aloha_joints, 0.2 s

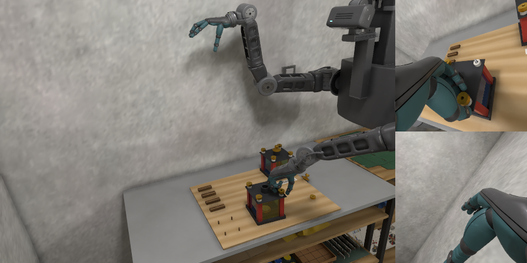R joints 88 13 -10 81 11 -94 8, 666 -286 709, 59 -5 -81, 80 -7 59, 96, tips 15 -12 123, 21 106 124, 4 106 125, -13 107 122. L joints 105 40 -125 106 86 -26 13, 525 83 146, 0 1 -100, -57 82 0, 32, tips 15 -24 125, 24 -70 125, 7 -70 125, -10 -40 66. Torso joints 358. Base. Camera 1069 879 830, -25 -88 -39, -94 31 -10
[1.832, 0.692, -2.189, 1.848, 1.502, -0.455, 0.222, 0.33, 0.015, -0.024, 0.125, 0.024, -0.070, 0.125, 0.007, -0.070, 0.125, -0.010, -0.040, 0.066, 1.535, 0.235, -0.166, 1.413, 0.185, -1.642, 0.137, 1.00, 0.015, -0.012, 0.123, 0.021, 0.106, 0.124, 0.004, 0.106, 0.125, -0.013, 0.107, 0.122, 0.358, 0.000, 0.000, 0.000]

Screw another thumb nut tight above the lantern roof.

[1.811, 0.698, -2.160, 1.913, 1.136, -0.556, 0.742, 0.33, 0.016, -0.024, 0.124, 0.024, -0.071, 0.125, 0.007, -0.071, 0.126, -0.010, -0.040, 0.066, 1.531, 0.235, -0.167, 1.418, 0.184, -1.643, 0.138, 1.00, 0.015, -0.012, 0.123, 0.021, 0.106, 0.124, 0.004, 0.106, 0.125, -0.013, 0.107, 0.122, 0.359, 0.000, 0.000, 0.000]
